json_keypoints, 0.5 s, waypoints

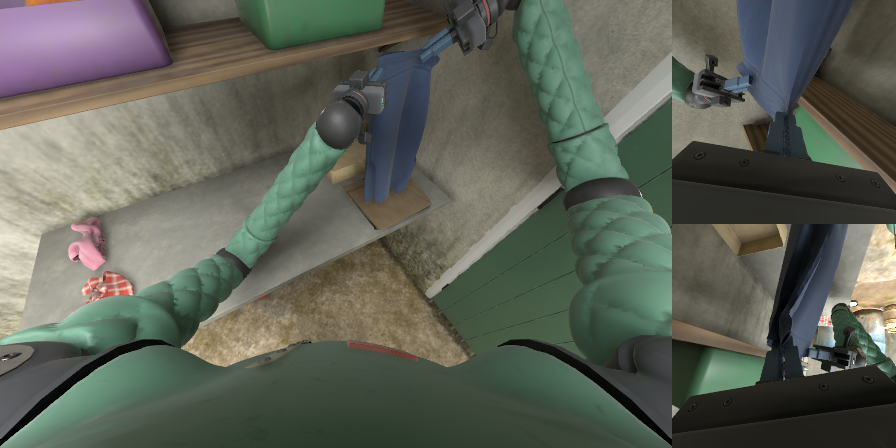R 819 -230 1345, 1 79 -61, -89 -27 -36, 4. L 743 -102 1328, 89 -45 10, 46 87 -16, 4. Base. Head 0 55. Camera 137 -5 1572, 57 0 -82, 0 -100 0
{"right": {"points": [818.1, -324.8, 1418.2, 829.9, -226.5, 1349.3, 808.1, -233.1, 1340.5]}, "left": {"points": [636.3, -48.3, 1316.2, 748.3, -91.8, 1326.5, 737.2, -112.8, 1330.3]}, "base": [0.0, 0.0, 0.000], "head": [0.000, 0.960]}

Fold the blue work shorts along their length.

{"right": {"points": [847.6, -310.5, 1419.5, 858.6, -212.6, 1350.2, 839.1, -218.4, 1342.3]}, "left": {"points": [666.3, -32.7, 1316.6, 777.3, -78.0, 1327.9, 768.1, -95.4, 1331.0]}, "head": [0.003, 0.959]}
